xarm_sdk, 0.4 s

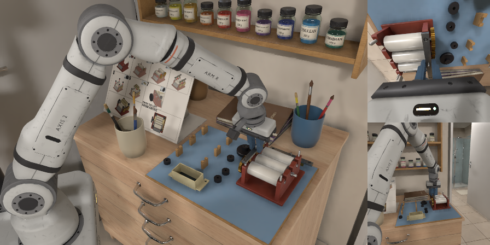R 664 41 118, 21 14 -97, -57 82 0, 13. Camera 295 -613 722, 19 80 -57, 96 -27 -7
arm.set_servo_cartesian([664.1, 41.4, 117.7, -179.9, 14.8, -145.5])
arm.set_gripper_position(102)

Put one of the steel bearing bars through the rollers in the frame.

arm.set_servo_cartesian([663.6, 41.3, 108.1, -179.9, 14.9, -145.5])
arm.set_gripper_position(3)
